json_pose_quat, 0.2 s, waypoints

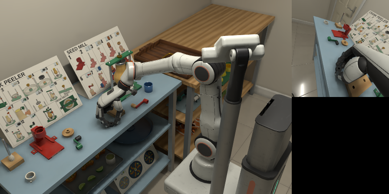R 542 143 22, -9 10 -99, 65 76 2, 20, tips 21 45 176, 34 85 178, 8 87 177, -14 60 80, -31 60 73. Base. Camera -325 853 985, 53 -60 -59, -77 -64 -4
{"arm": {"position": [0.542, 0.143, 0.022], "rotation": [0.061, -0.347, -0.935, -0.031], "gripper": 0.020, "thumb": [0.021, 0.045, 0.176], "index": [0.034, 0.085, 0.178], "middle": [0.008, 0.087, 0.177], "ring": [-0.014, 0.060, 0.080], "little": [-0.031, 0.060, 0.073]}, "base": [0.000, 0.000, 0.000]}

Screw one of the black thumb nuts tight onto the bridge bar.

{"arm": {"position": [0.542, 0.142, 0.030], "rotation": [0.061, -0.347, -0.935, -0.030], "gripper": 0.005, "thumb": [0.023, 0.058, 0.173], "index": [0.033, 0.078, 0.176], "middle": [0.008, 0.082, 0.175], "ring": [-0.015, 0.060, 0.079]}}
